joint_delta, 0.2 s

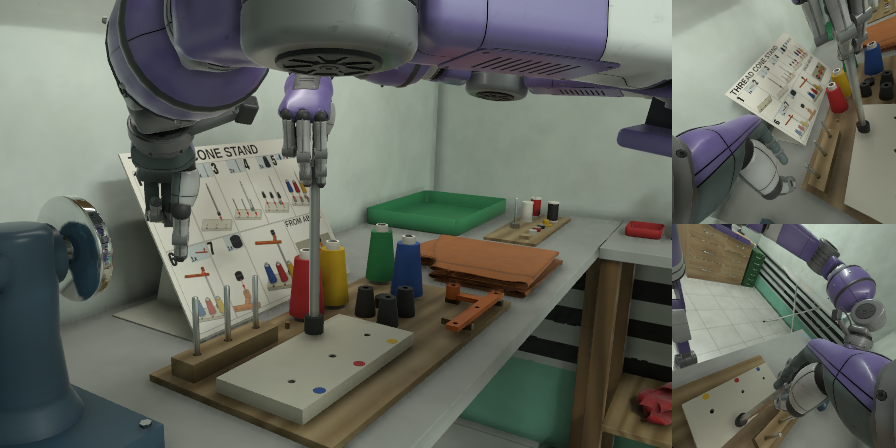R joints 116 6 -77 60 116 -84 -63, 513 96 253, 0 0 -100, -46 89 0, 6, tips 15 36 124, 24 56 126, 6 57 125, -10 40 63. L joints 127 62 -107 90 105 -46 -17, 576 273 184, 0 0 -100, -77 64 0, 10, tips 15 -29 124, 15 -64 125, 6 -43 75, -10 -40 66. Torso joints 417. Base. Camera 41 734 360, 55 -81 -21, -82 -57 1

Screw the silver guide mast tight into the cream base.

R500555486603458596668494t501511497i498493498m500496498r500500498 L500499500499500500500501t500500500i499500500m500500501r500500500 B500500500
